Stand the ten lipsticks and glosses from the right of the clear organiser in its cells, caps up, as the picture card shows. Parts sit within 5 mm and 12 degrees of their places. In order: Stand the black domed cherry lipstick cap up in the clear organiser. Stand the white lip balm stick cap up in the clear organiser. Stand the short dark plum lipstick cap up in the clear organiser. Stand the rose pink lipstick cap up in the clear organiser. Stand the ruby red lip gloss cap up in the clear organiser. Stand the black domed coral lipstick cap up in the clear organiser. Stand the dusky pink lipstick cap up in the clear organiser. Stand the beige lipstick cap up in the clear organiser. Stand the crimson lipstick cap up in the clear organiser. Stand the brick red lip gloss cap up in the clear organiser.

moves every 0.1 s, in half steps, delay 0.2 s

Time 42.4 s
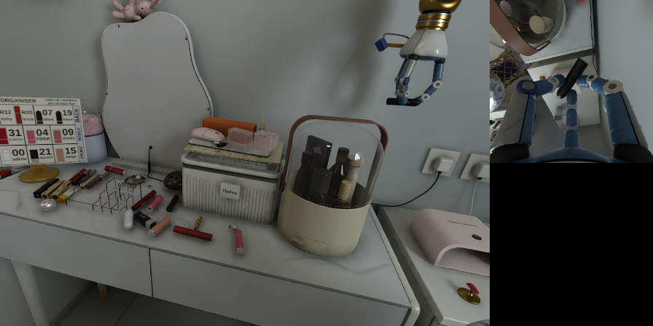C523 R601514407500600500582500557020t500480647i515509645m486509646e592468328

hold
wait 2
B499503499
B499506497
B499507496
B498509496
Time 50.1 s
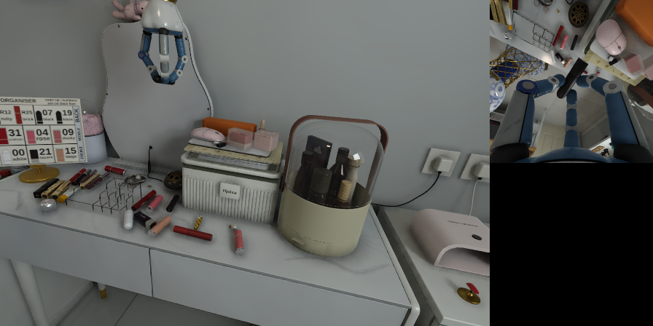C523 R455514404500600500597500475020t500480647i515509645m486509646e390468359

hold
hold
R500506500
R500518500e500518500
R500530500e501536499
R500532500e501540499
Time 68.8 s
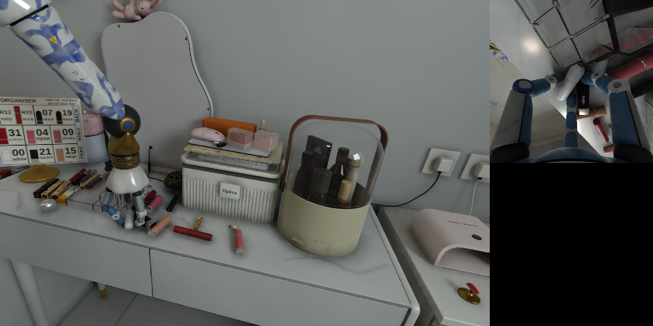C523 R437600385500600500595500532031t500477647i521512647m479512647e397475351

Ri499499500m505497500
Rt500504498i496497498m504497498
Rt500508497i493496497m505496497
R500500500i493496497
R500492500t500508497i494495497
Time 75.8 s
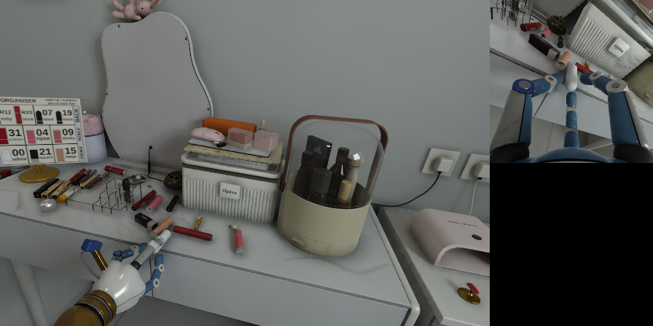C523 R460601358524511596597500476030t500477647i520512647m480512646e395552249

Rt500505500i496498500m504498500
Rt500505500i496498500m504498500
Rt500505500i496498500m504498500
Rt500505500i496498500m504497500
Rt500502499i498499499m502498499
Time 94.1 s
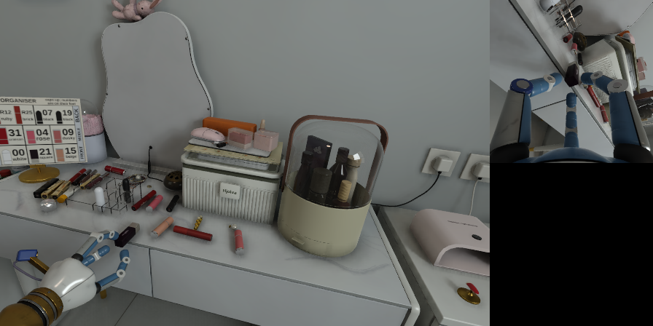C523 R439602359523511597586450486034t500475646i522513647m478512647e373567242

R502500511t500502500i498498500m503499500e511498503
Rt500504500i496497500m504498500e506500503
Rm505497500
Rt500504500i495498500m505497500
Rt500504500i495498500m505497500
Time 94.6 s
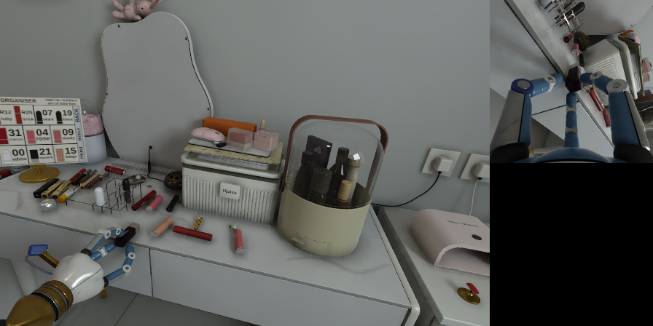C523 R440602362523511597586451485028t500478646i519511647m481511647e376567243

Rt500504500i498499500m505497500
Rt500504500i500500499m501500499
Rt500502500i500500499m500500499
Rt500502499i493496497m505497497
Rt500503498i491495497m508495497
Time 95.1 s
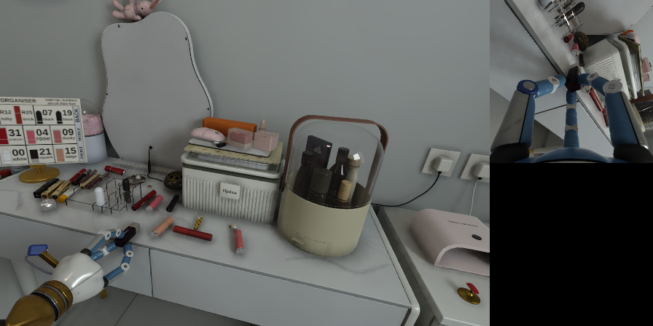C523 R439602362523511597586451485022t500482647i518510647m484509647e376567243

R500498500
R500492500497500500500i493497498
R499484499494500503500m506497497
R499474499488500508500
R494462503482502513500
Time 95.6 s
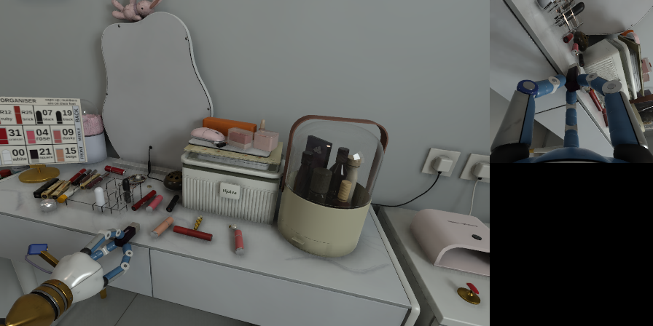C523 R439601362523513597586451486019t500482646i516509647m485508647e377564242

R488456514476506527500
R485458525473510544500
R480460535468514557500
R477458540464520561500
R477460543462526559500
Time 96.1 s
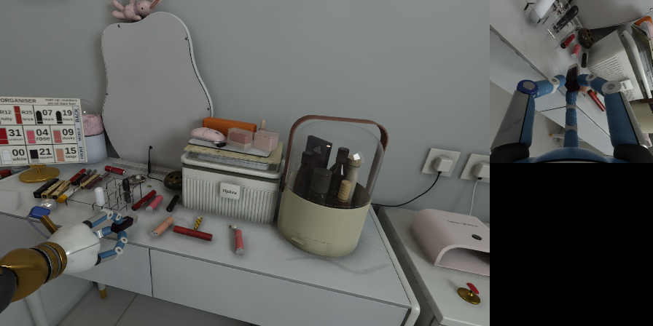C523 R437591365521539590596474489019t500482646i516509647m485508646e396525245

R477462543461532558500
R479464542460534554500
R480464540461536549500
R481464539463538542500e422352725
R486462538465536535500e409402696
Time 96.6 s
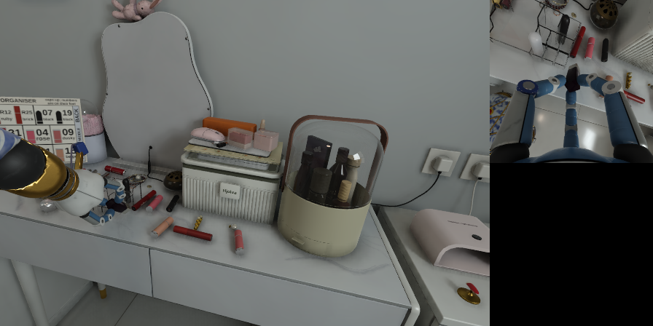C523 R430582376510576564591519463019t500482646i516509647m485508646e402470292

R486460538465538533500i494496497m506498498e414442655
R484464536459542532500e427472624
R484466536455544531500e446492607
R484466539451546526500e464506591
R486468535451546521500
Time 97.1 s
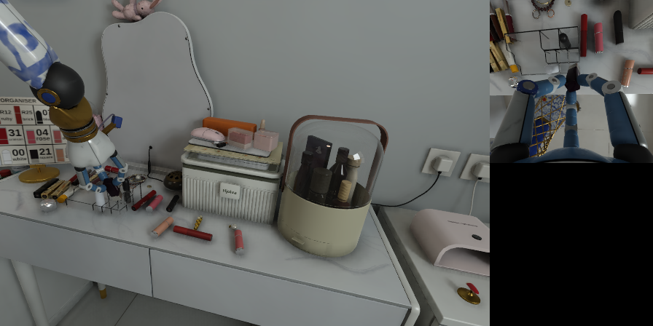C523 R424573387498594533561527425019t500482646i516509647m485508647e381455332

R490478525461536514500
R495488515474522507500
R498496504486510502500
hold
hold
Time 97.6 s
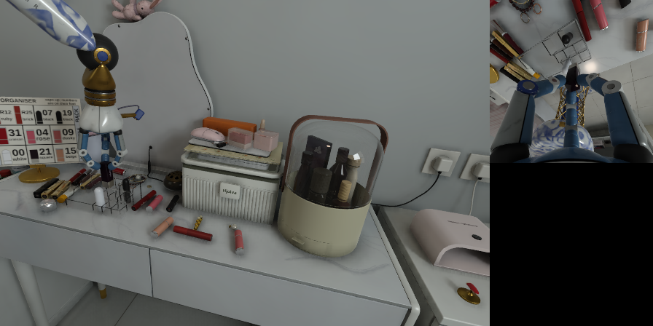C523 R420566394490599502530505405019t500482646i516509647m485508647e378458345

hold
hold
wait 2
R500500500501500501500
R500502500
R500504500501498501500
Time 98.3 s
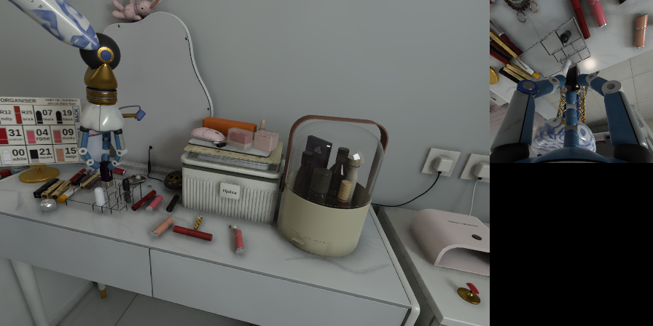C523 R420566394489599502530505405019t500482646i516509647m485508647e378459345

R499512501
R500520500501498501500
R500528500
R500534500
R499530501
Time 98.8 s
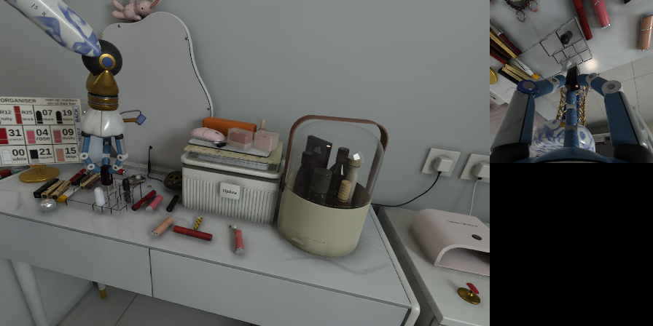C523 R420571394488599503531506405019t500482646i516509647m485508647e380460347

R499518499
R499508499
R500502500
hold
hold
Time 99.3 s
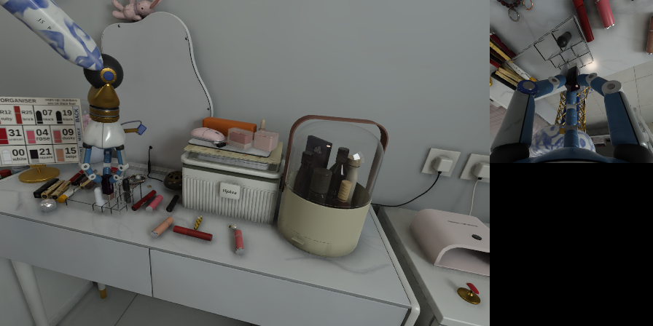C523 R420576394488599503531507405019t500482646i516509647m485508647e382462348

R500502500
R500506500
R500512500
R500518500500498497500
R500524500
R500528500
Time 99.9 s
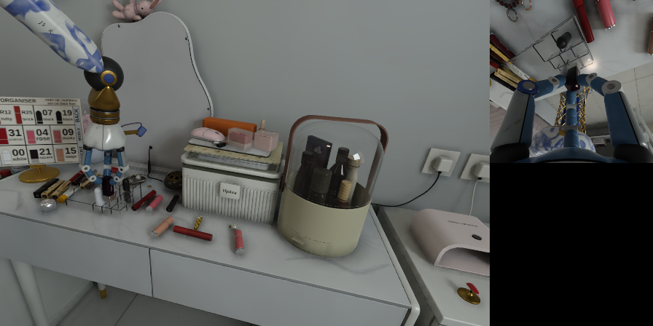C523 R420578394489599503532506405019t500482646i516509647m485508647e383463349

R500526500
R500520500
R500514500
R500508500
hold
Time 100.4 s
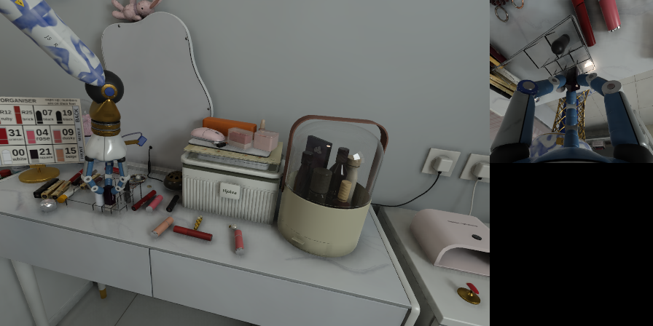C523 R420585394489599503532506405019t500482646i516509647m485508647e385466352

hold
hold
R500500500t500502499i497498498m502499499
Rt500500501i499500500m501500500
R500496500t500499500i501501500m499501500
R500490500t500499500
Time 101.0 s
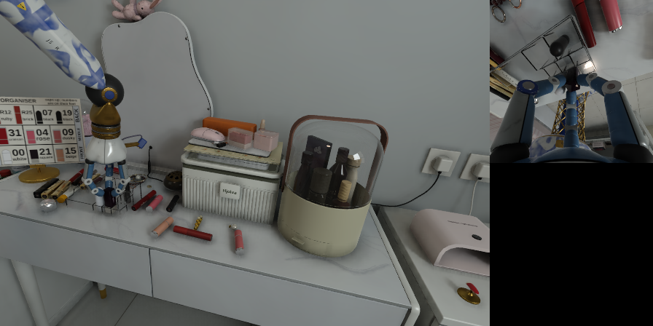C523 R420585394489599503532506405021t500481647i517509647m485509647e385466352

R503482500503502500500
R511474500508506500500
R524474502520516498500i501500500m498501500
R542482507535528497500t500501500i501500500
R558496509547536500500t500505500i496498500m503498500
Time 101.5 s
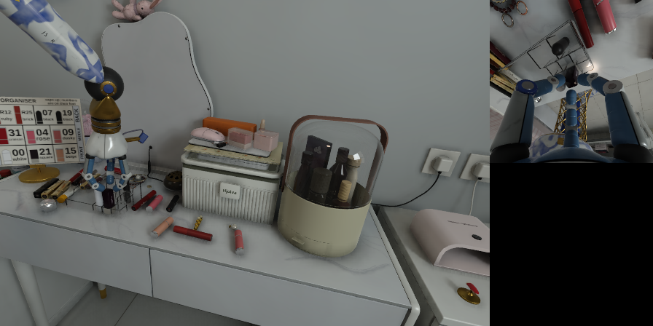C523 R424580395491598515523517404023t500480646i518510647m484509647e385463347

R566510510554542502500
R569522510556542505500t500502499i495498498m504498498
R568528508558538509500t500504499i493496497m507496497e612570367
R556526508549530509500t500501500i499499500m501500500e603584364
R542516505537522507500e572578390
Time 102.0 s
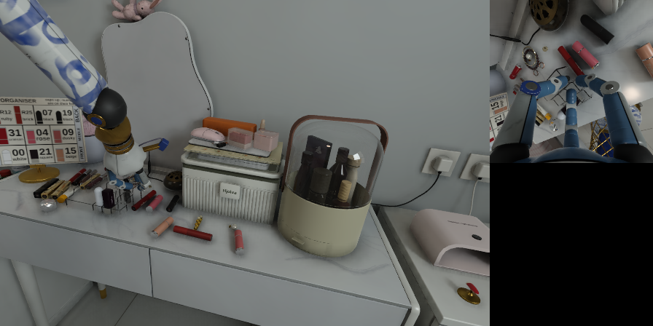C523 R442584399500580561488560421011t500485646i511507645m489506645e405471324

R522508504524514505500t500499501e543558428
R510504502
hold
hold
hold
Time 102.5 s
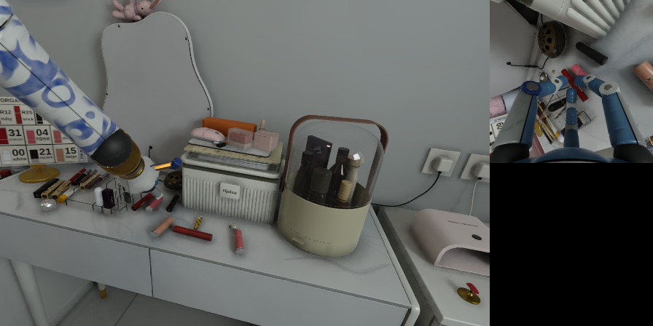C523 R446585400503571571480570431013t500485647i513507647m488507646e415482309

R500506506
R501516513
R502528523501498499500
R503536527
R500536524
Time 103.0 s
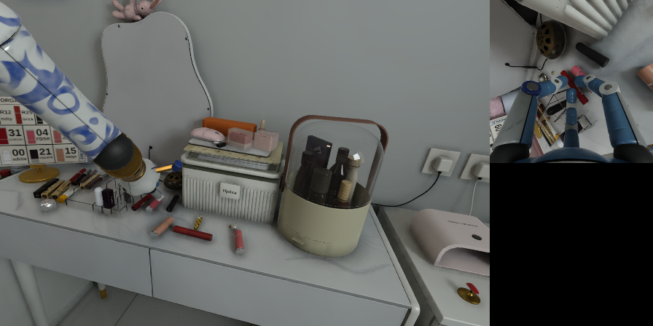C523 R447589403503570571480570432013t500485647i513507647m488507646e417486310

R501534516500500500500
R500524508
R500514503
Ri500501500
hold
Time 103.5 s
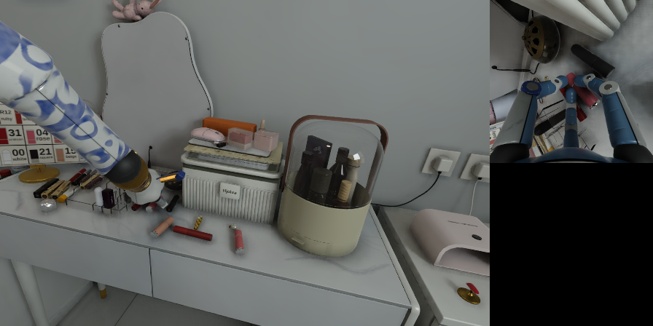C523 R447597407502570571480570432013t500485647i514506647m487506646e421494312

Ri499503500
Rm501502500
Rm501503500
R500502494i499503500
R499502487i499504500
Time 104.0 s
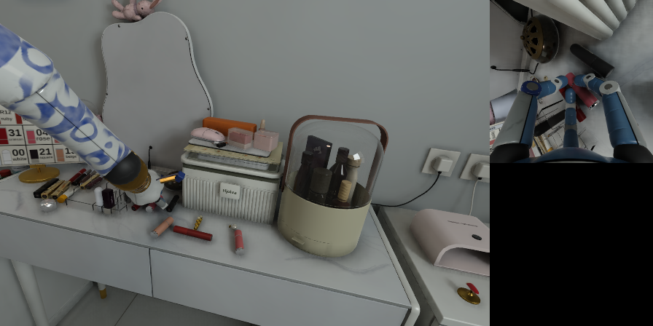C523 R447597407503570572480571432014t500485647i514506646m487506646e422494312

R495502472m501504501
R493502457i498504500
R491502446
R492502442m502505501
R491502440
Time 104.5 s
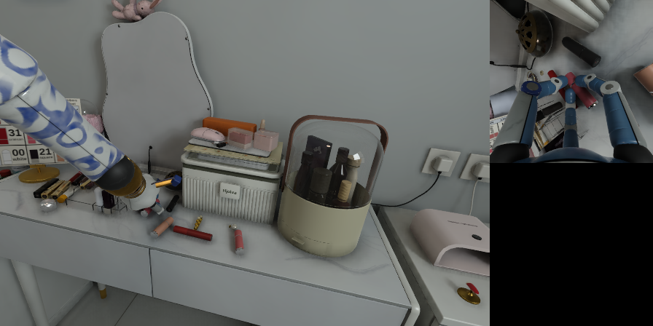C523 R445597397503570572481571432014t500485647i513508646m486506647e421494304

R490504439
R490504439m503505500
R490504439m503506500
R490504442
R491502446i498502500
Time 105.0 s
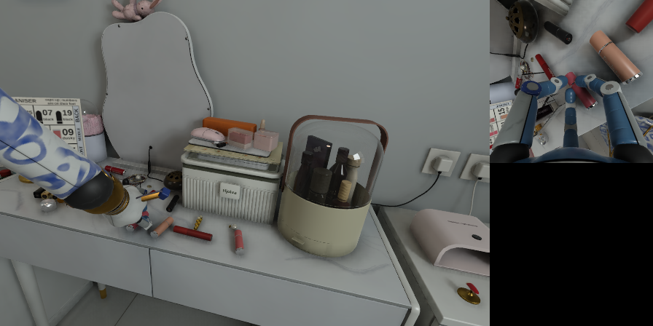C523 R443597382503570572481571432014t500485647i513508646m486506647e417492290

R495504459m503507500
R495504472
Ri497502500
Rt500497500i500503500m501508500
R500504497t500492500i505506500m495511500
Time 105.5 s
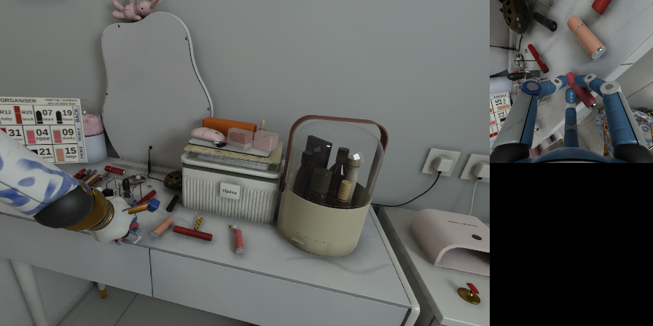C523 R441597373503570572481571432014t500485647i514508647m486507647e414490284

Ri506507500m494512500
R500502497501500501500t500495500i506507500m494511500
R500500500i504503500m496504500
Ri502500500m499496500
R500498500m500493500
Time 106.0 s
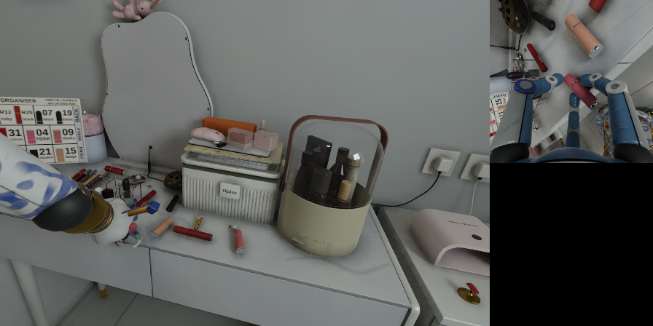C523 R441598373502569572480571432033t500477647i519513646m480519647e414490284

R500492500i501499501
R500484500
R499472496503498497500i500499500
R496466487509496492500i499499500
R493474469521490478500
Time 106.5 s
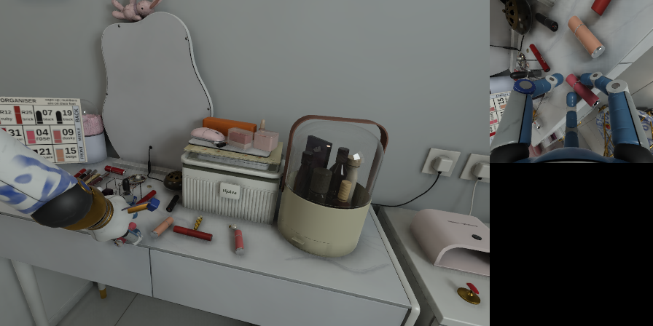C523 R441593372503568573482572433030t500477647i520512647m480512646e413487284

R491488452534484466500
R490498439544482454500
R488510437549484447500
R491530449549488444500
R493550466545492448500
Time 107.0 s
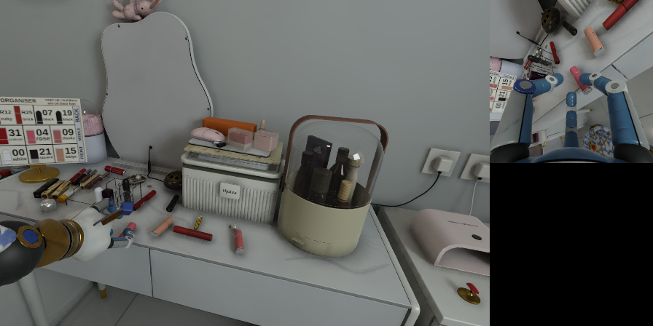C523 R439591359511540591518589458029t500477647i519512647m480512646e400513250

R496552484534494460500e450652475
R499542496522498474500
R499524501510500488500
hold
hold
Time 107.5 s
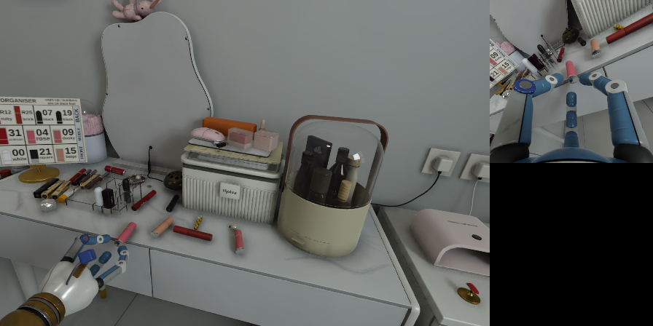C523 R438601355515510598548586484029t500477647i519512647m480512646e388547242

hold
R501498501499496501500
R505498506499494501500
R507500513499492501500
R506502519499492501500
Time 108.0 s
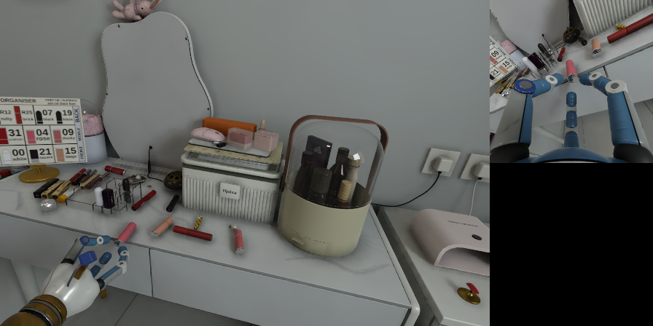C523 R439601355513510599548586485029t500477647i519512647m480512646e390546243

R505502520500494500500
R502502520500498500500
R502502517
R501500510t500503500i497498500m502499500
R500500506t500505500i495497500m504497500
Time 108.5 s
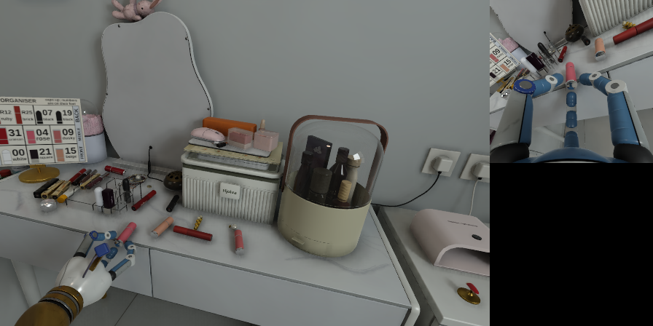C523 R440601360509511599548586486029t500477647i519512647m480512646e395546246

Rt500505500
Rt500505500i495497500m504497500
Rt500505500i495497500m504498500
Rt500505500i495497500m504498500
Rt500501499i498499499m501499499
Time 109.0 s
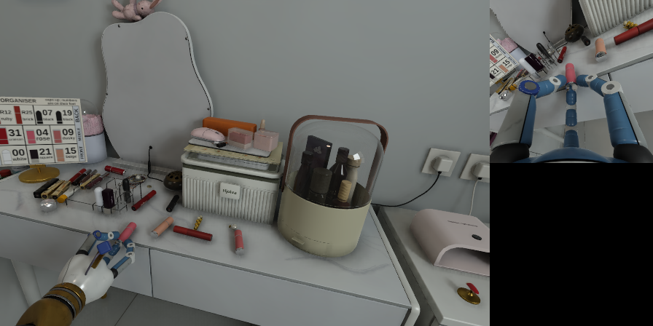C523 R440601361509511599548586486017t500484647i514508647m484509647e395547247

Rt500504497i494496496m505497497
R500498500m506496496
R500492500497500500500t500505498m506497497
R499486499493500501500
R499472499489500502500
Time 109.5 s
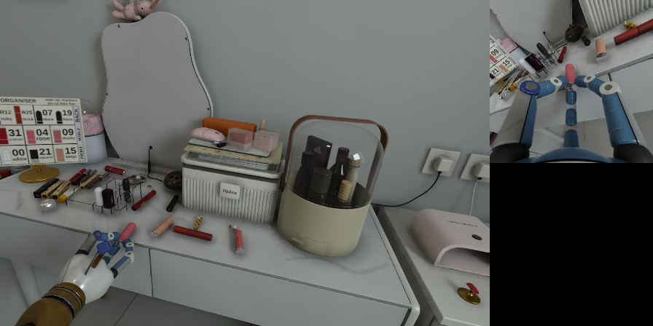C523 R440601361509512599548586485015t500484646i513507647m485508646e395546246

R498456504481500503500
R492442518467500509500
R485430533456500514500
R478426547450502516500
R475422556443504518500
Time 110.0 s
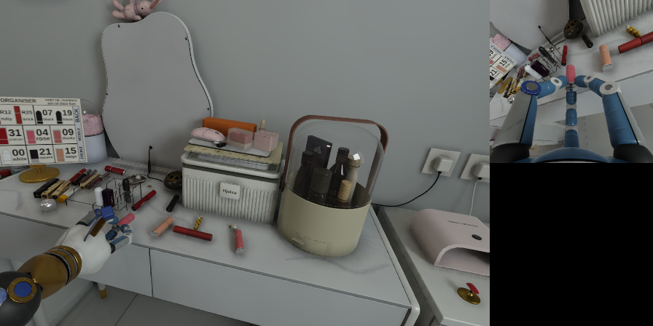C523 R437586366507541591541582460015t500485647i513507647m486508646e401517250

R476428557443506518500
R478434556444508516500e452292716
R481446553447508513500e422344716
R482458554449508512500e416398698
R482468557447510511500e428446661
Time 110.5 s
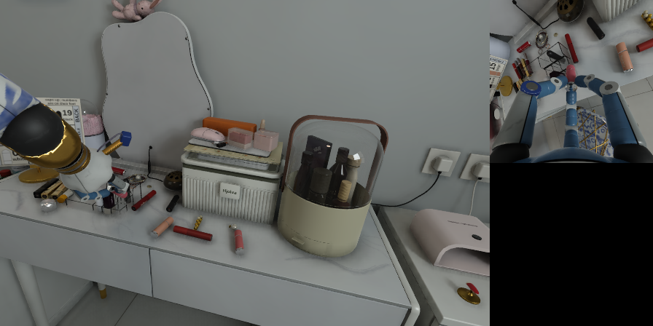C523 R430570381502582558526555421015t500485647i513507647m486508646e394461299

R482480554446510509500
R482492552446510509500
R484498553444512508500i494497497m504496498
R484500556440512506500
R487502545452510504500
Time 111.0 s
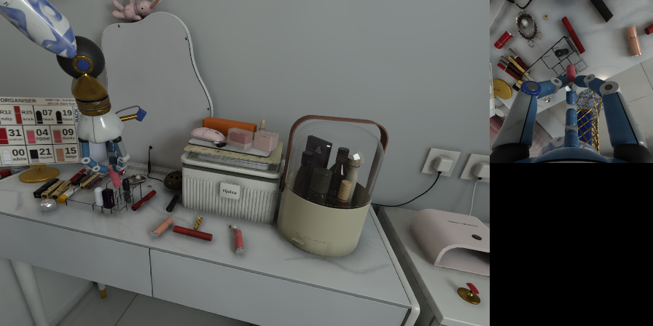C523 R424567394497598517514517403015t500485647i513507647m486508646e382457336

R492504527466506501500
R497502511480502499500
hold
hold
hold
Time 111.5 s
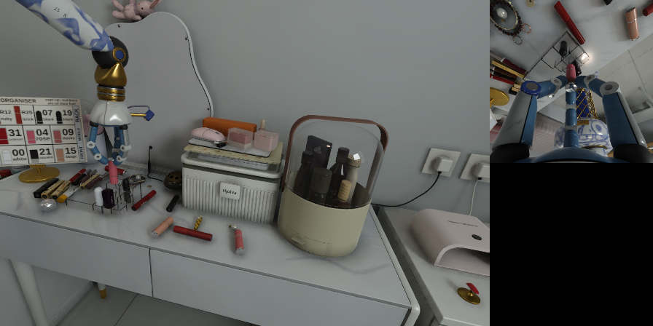C523 R422567401495599490509491401015t500485647i512508646m485508646e383464351

hold
R500500500501502501500
R500500500503504500500
R501502499506504500500
R500504500506506500500i496497498m505498498
R500510500506504500500
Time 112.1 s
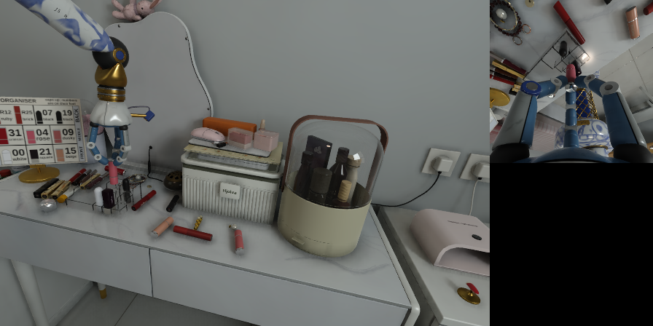C523 R422567401495600492507492401015t500485647i512508646m485508646e383463350

R500516500503502500500
R500516500503502500500
R499512499
R499506499500500500500
hold
